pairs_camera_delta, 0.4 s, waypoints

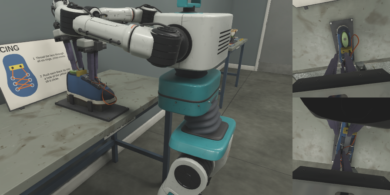R -236 -94 992, -7 91 40, 52 -31 79, 7. L -312 -143 1015, 18 95 25, 52 -31 79, 28. Base. Camera 1301, 1 -93 -37

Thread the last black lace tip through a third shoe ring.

R: position x=-4 y=+2 z=+2 rotation rx=+1.9 ry=-1.1 rz=+2.8 grip=-7 | L: position x=+0 y=+0 z=+0 | base forward=+0 left=+0 turn_left=+0.0
